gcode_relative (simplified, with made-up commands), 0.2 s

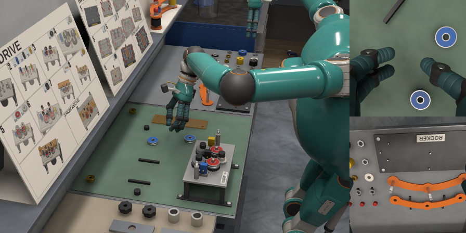R 321 -296 253, 0 0 -100, -1 100 0, 126, tips 0 -75 146, 12 74 147, -12 74 147. L 524 244 97, 24 32 -92, 60 -79 -12, 30, tips 0 24 145, 12 -23 147, -12 -23 147. Base. Camera 215 1522 919, 20 -83 -52, -97 -23 0

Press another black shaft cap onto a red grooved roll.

T2 G91 G1 X39.1 Y-36.6 Z-19.5 A0.0 B0.7 C0.1 S29.8
